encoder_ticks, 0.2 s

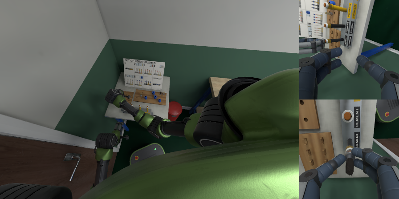R joints -35 20 85 -36 -84 -121, 561 28 164, 1 -2 -100, -89 45 -2, 12, tips 0 -16 145, 12 13 147, -12 13 147. L joints -25 -31 137 0 -98 -1, 350 93 193, 67 -33 -66, -60 29 -75, 26, tips 0 22 145, 12 -21 147, -12 -21 147. Torso joints 785. Base. Head -22 60. Camera 94 -24 924, 46 -19 -86, -38 -92 0
1655,2270,3016,1639,1095,667,12,0,-16,145,12,13,147,-12,13,147,1761,1693,3609,2050,938,2041,26,0,22,145,12,-21,147,-12,-21,147,785,0,0,2048,1792,2729

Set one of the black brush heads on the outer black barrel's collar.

1654,2267,3002,1637,1109,679,0,0,-12,144,12,11,145,-12,11,146,1761,1693,3609,2050,938,2041,26,0,22,145,12,-21,147,-12,-21,147,785,0,0,2048,1794,2727
